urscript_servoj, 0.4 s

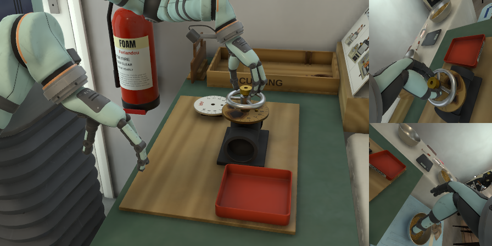R joints 31 32 -20 131 76 -139 97, 427 -178 236, 0 0 -100, 100 0 0, 81, tips 13 -10 103, 18 89 104, 3 90 105. L joints 37 47 -29 103 69 -86 48, 526 221 176, -1 1 -100, -95 32 1, 33, tips 12 -17 105, 18 -62 105, 3 -62 105. Torso joints 313. Base. Camera 742 -618 599, -35 79 -51, 92 38 -5
servoj([0.5363, 0.5607, -0.3530, 2.2844, 1.3285, -2.4232, 1.6855]) # right
rq_move(0) # right
set_thumb([0.013, -0.010, 0.103]) # right
set_index([0.018, 0.089, 0.104]) # right
set_middle([0.003, 0.090, 0.105]) # right
servoj([0.6430, 0.8133, -0.4983, 1.7971, 1.2093, -1.4956, 0.8296]) # left
rq_move(151) # left
set_thumb([0.012, -0.017, 0.105]) # left
set_index([0.018, -0.062, 0.105]) # left
set_middle([0.003, -0.062, 0.105]) # left
set_torso([0.313])
set_base([0.000, 0.000, 0.0000])

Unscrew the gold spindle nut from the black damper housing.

servoj([0.5355, 0.5605, -0.3533, 2.2830, 1.3261, -2.4210, 1.6830]) # right
servoj([0.7497, 0.8070, -0.4735, 1.4653, 1.8738, -1.5326, -0.2903]) # left
rq_move(155) # left
set_thumb([0.013, -0.017, 0.105]) # left
set_index([0.018, -0.061, 0.105]) # left
set_base([0.000, 0.000, 0.0001])
